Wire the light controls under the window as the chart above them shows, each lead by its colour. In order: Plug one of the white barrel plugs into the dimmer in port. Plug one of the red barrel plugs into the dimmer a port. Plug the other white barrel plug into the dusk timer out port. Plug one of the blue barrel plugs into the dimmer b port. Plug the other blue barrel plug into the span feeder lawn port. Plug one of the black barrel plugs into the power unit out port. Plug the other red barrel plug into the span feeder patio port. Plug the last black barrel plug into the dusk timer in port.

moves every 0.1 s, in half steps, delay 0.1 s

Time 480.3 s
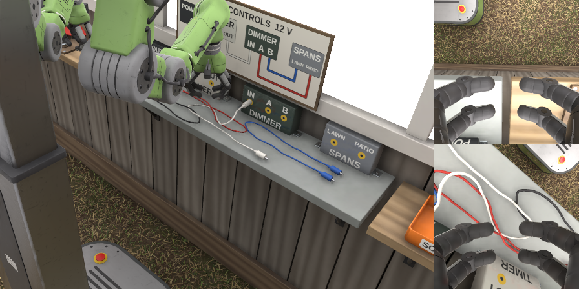C538 R503677533500600507400501494026t518479631i518521630m482521630r482479630e479620455 L399673586500600500423500563026t518521631i518479631m482479631r482521631e397634513

R434500541501436501500
R435500545501436501500
R438500548501436501500
R438500548501436501500
R437498549501436501500
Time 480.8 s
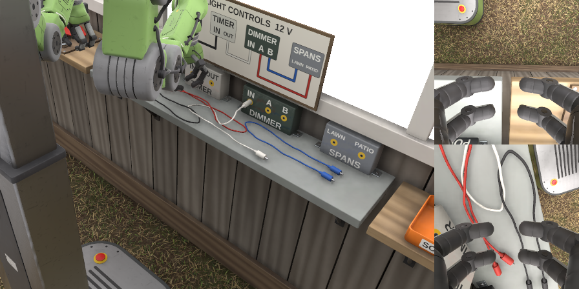C538 R487677543496600506417500445026t518479631i518521630m482521630r482479630e477618464 L399673586500600500423500563026t518521631i518479631m482479631r482521631e397634513

R435500548501438501500e486476552 Le500502500
R441498551503442503500
R452498551503446503500
R469498549503458500500
R485498539503472500500
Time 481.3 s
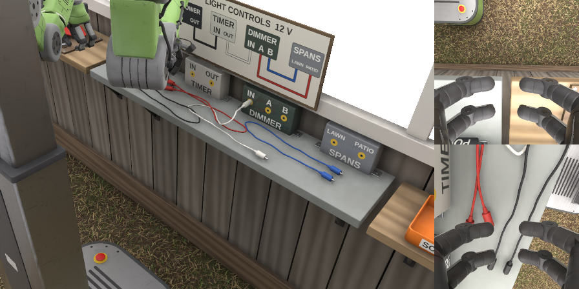C538 R471677556492600503458499409026t518479631i518521630m482521630r482479630e474613479 L399673586500600500423500563026t518521631i518479631m482479631r482521631e397634513

R495498521501486501500
R500498506501494501500
R500498497
hold
hold
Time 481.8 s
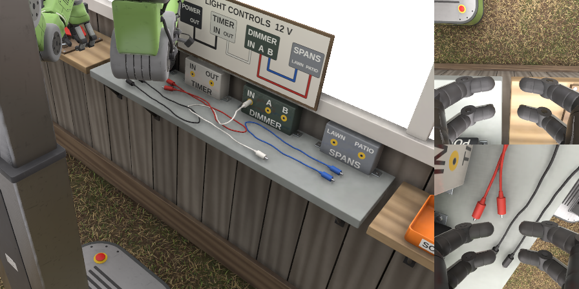C538 R468677564491600502476499403026t518479631i518521630m482521630r482479630e473610485 L399673586500600500423500563026t518521631i518479631m482479631r482521631e397634513

hold
hold
R503500497
hold
hold
hold
